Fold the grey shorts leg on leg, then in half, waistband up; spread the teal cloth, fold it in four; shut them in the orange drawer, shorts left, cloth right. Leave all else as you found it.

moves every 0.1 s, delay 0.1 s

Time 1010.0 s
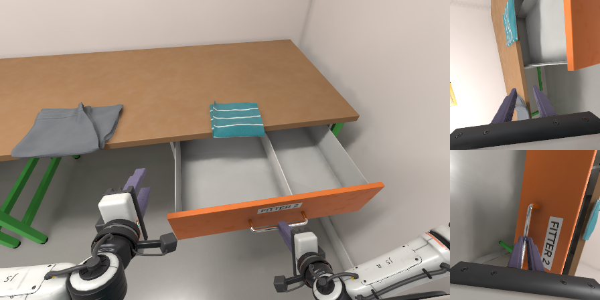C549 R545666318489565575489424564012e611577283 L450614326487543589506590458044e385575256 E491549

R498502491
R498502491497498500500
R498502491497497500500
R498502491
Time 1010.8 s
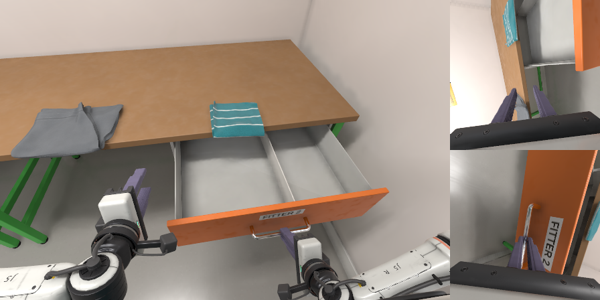C549 R546666312489568573488427567012e612576282 L450614326487543589506590458044e385575255 E491549

R499502491498498499500
R499502491498498499500
R499502491
R499502491498499499500
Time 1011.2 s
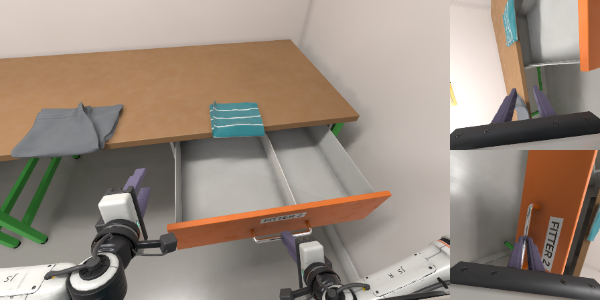C549 R547666310488569571488428568012e613576281 L450614326487543589506590458044e385575256 E491549

R499502491497498499500
R499502492
R499502492498498499500
R499502491498498499500
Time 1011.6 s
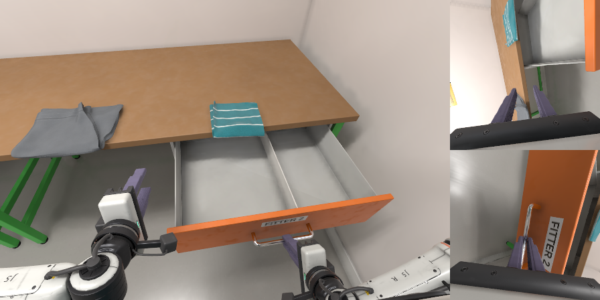C549 R547666307488570570488429569012e614576280 L450614326487543589506590458044e385575256 E491549

R499502491497498499500
R500502491
R500502491
R500502491498498499500
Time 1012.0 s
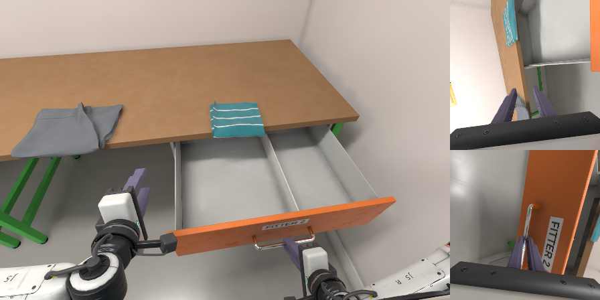C549 R548666305488572569488430571012e614576280 L450614326487543589506590458044e385575256 E491549

R500502491
R500502491498499499500
R500502491498499499500
R500502492
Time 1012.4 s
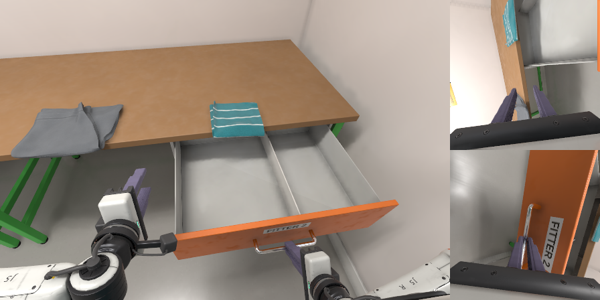C549 R548666302488572568488431571012e615576279 L450614326487543589506590458044e385575255 E491549

R500502492497498499500
hold
R499502496
hold
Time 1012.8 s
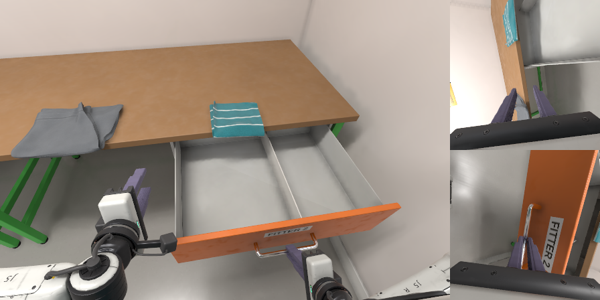C549 R548666300488574566487433573012e616576278 L450614326487543590506590458044e385575256 E491549

hold
R499502496499499499500
R499502494498499499500
R500502492497499498500
R500503491497499498500
R500503491497499499500
